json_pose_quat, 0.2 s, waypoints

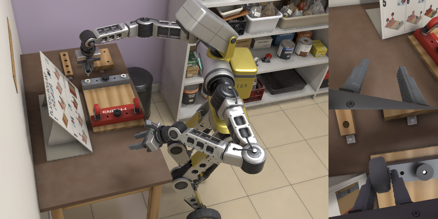R 614 -195 941, 6 -20 -98, -96 -30 0, 26. L 403 305 969, 73 -30 -61, -37 -93 0, 50. Base. Camera 475 1341 2169, -12 -71 -70, -99 9 8
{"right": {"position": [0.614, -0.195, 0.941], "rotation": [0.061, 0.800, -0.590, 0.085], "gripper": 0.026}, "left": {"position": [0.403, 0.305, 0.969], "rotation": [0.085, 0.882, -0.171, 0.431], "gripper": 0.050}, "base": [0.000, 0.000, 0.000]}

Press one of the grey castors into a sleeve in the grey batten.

{"right": {"position": [0.618, -0.182, 0.940], "rotation": [0.064, 0.779, -0.618, 0.083], "gripper": 0.016}}
